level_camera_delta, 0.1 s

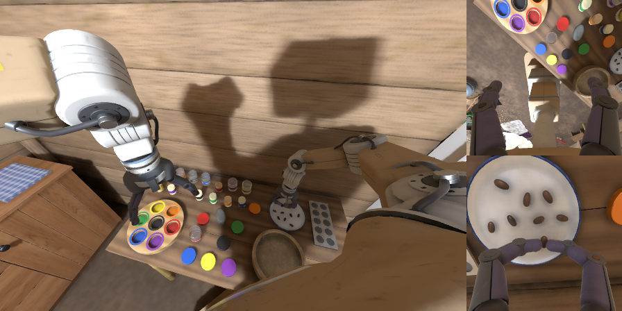R 244 712 410, 0 100 0, -93 0 37, 5, tips 0 -11 129, 0 10 130. L -165 352 204, 0 100 0, 85 0 53, 126, tips 0 75 146, 0 -74 147. Base. Head -32 42. Camera 742, 0 67 74, 100 0 0

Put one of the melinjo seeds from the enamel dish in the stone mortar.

R489482465500497501495t500504498i500494497 L500500500 B500500500
